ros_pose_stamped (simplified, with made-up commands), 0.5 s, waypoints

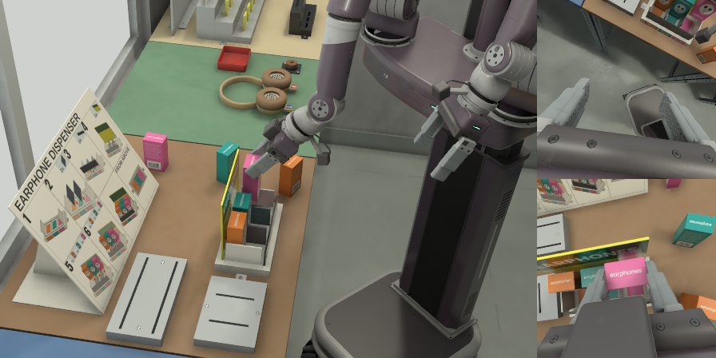R 482 -133 992, 44 -44 -78, -71 -71 0, 51. L 328 205 1164, 38 -21 -90, -48 -88 0, 94. Base. Camera 1243 855 1958, -49 -60 -63, -80 60 5
right_pose: {position: {x: 0.4822, y: -0.1332, z: 0.9921}, orientation: {x: 0.871, y: -0.362, z: 0.307, w: 0.125}}
right_gripper: {position: 0.0506}
left_pose: {position: {x: 0.3277, y: 0.2050, z: 1.1635}, orientation: {x: 0.944, y: -0.242, z: 0.215, w: 0.057}}
left_gripper: {position: 0.0940}
base: {forward: 0.0000, left: 0.0000, turn_left: 0.000}

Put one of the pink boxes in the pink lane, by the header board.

right_pose: {position: {x: 0.4885, y: -0.1417, z: 0.9596}, orientation: {x: 0.870, y: -0.366, z: 0.307, w: 0.127}}
right_gripper: {position: 0.0485}
left_pose: {position: {x: 0.3279, y: 0.2047, z: 1.1635}, orientation: {x: 0.944, y: -0.242, z: 0.215, w: 0.056}}
base: {forward: 0.0000, left: -0.0001, turn_left: 0.000}
